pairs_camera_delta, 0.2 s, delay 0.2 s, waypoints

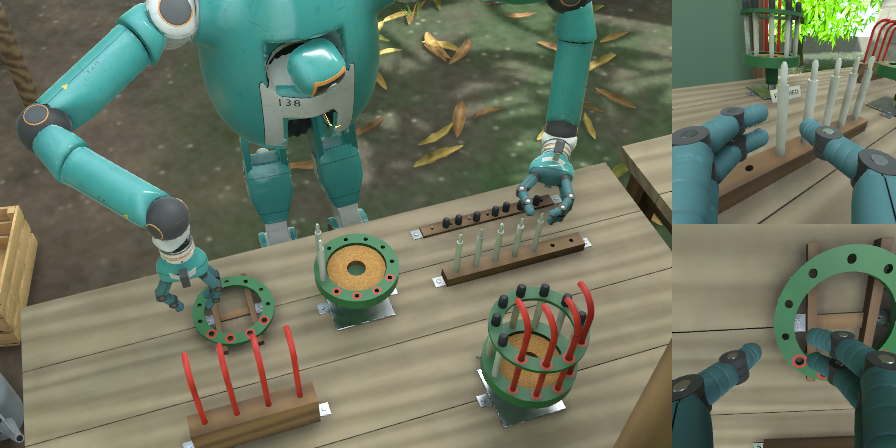R -268 144 1465, 4 66 75, 96 -24 15, 37, tips 0 -28 146, 12 27 147, -12 27 147. L 412 -24 1560, -33 77 -55, -94 -23 24, 26, tips 0 22 145, 12 -21 147, -12 -21 146. Base. Camera 1273, -4 -65 -76

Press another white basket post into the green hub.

R: position x=+1 y=+0 z=+0 grip=+1 thumb thumb_x=+0 thumb_y=+1 thumb_z=-1 index index_x=+0 index_y=+1 index_z=+0 middle middle_x=+0 middle_y=+1 middle_z=+0 | L: position x=-1 y=+5 z=-3 rotation rx=+0.0 ry=-0.1 rz=-0.3 grip=-1 thumb thumb_x=+0 thumb_y=+0 thumb_z=+0 index index_x=+0 index_y=+0 index_z=+0 middle middle_x=+0 middle_y=+0 middle_z=+0 | base forward=+0 left=+0 turn_left=+0.0
